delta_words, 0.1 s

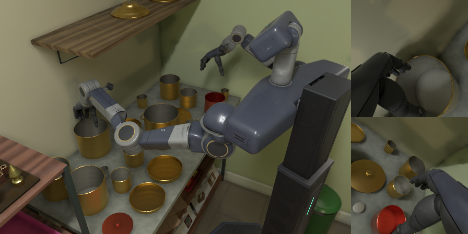R 177 685 1357, 0 100 0, -83 0 56, 96, tips 15 -12 123, 21 106 124, 4 106 125, -13 107 122, -28 104 102. L -399 789 1082, 5 100 -4, 68 -6 -73, 84, tips 15 3 124, 21 -95 127, 4 -97 125, -12 -97 122, -27 -97 106. Base. Camera 970, -1 58 81, 100 1 0

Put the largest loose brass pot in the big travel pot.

R right 0t500500500 L left 2 away 5 tipleft 1 open 1t500500500i500494498m500500500r500500500l500500500
